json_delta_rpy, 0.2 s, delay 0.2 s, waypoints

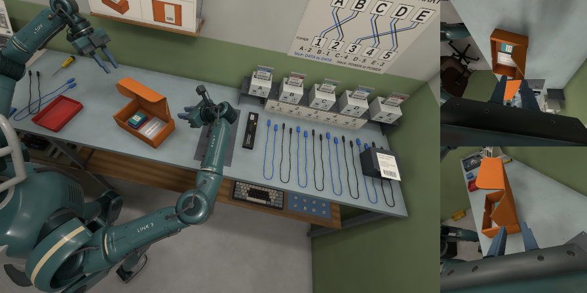R 572 -118 166, -6 83 -55, 100 6 -1, 30. L 519 192 243, 3 -52 -85, 100 6 0, 28. Base. Camera 210 -493 779, 46 25 -86, 59 -81 8

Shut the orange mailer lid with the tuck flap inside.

{"right": {"position": {"x": 0.1, "y": 0.1, "z": -0.2}}, "left": {"position": {"x": 31.2, "y": 54.6, "z": -31.7}, "rotation": {"roll": -21.3, "pitch": -1.6, "yaw": 0.2}}, "base": {"forward": 0.2, "left": -0.2, "turn_left": 0.0}}
